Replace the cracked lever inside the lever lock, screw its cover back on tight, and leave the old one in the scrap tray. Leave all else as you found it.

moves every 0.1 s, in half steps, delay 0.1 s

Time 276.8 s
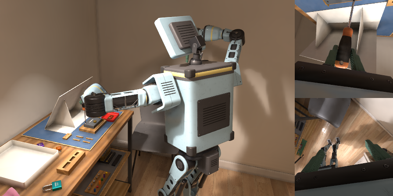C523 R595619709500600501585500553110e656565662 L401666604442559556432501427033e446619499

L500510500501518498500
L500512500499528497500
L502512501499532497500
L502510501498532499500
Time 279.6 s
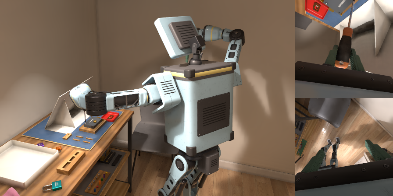C523 R595619710500600501585500553110e656565662 L402661604486560578402502480033e448616496

L493492456481482477500
L489504438472476468500
L486508430466470465500
L486508430465466467500
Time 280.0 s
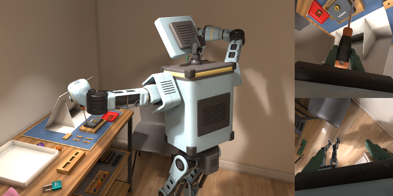C523 R595619709500600501585500553110e656565662 L401660593489575565408517464033e449613494

L488514431465466471500
L489522434468466475500
L489530438469466477500
L490536441470468480500
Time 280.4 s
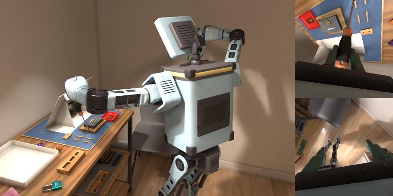C523 R595619709500600501585500553110e656565662 L399663578493590542426524437033e449612494

L492542442471468483500
L493544440470466485500
L491544439469464486500
L490544441470466489500
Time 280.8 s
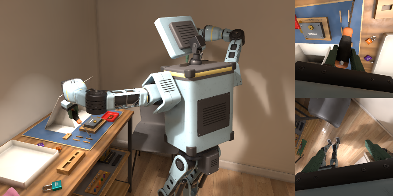C523 R595619709500600501585500553110e656565662 L397672565498598519449515416033e448613496

L493538452472472493500
L497528462478478495500
L498514479
L499504493498496499500
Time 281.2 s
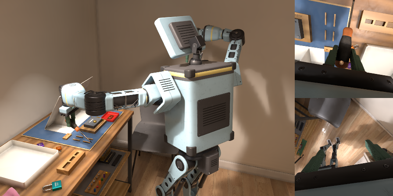C523 R595619709500600501585500553110e656565662 L395680555501600501467501406033e447616498

hold
hold
hold
B501503499
B503507498
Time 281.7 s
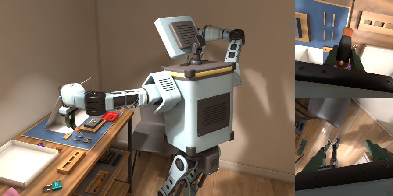C523 R595619709500600501585500553110e656565662 L395680554501600501468501405033e447616498

B505513496
L497502501 B508518495
B510523494
L497502501 B511526492
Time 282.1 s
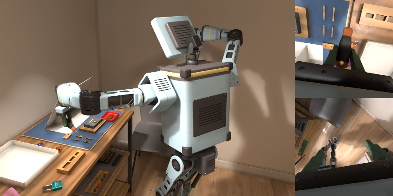C523 R590619708500600501585500552110e651565660 L389680556501600501467501406033e441616499

B512529491
B513532491
B514535490
B515536489
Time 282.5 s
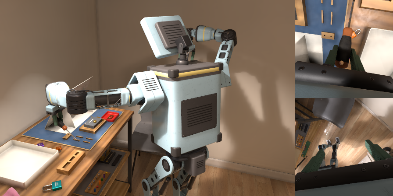C523 R580619705500600500587500550110e640565656 L374680559501600501464501407033e425616500

B515535490
B515535490
B514534490
B514532490
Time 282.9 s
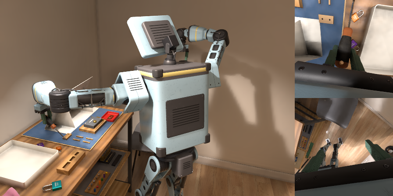C523 R567619703500600500588500547110e625565651 L356680563501600501461501408033e406616502

B512529492
B511526493
B509522494
B507517494
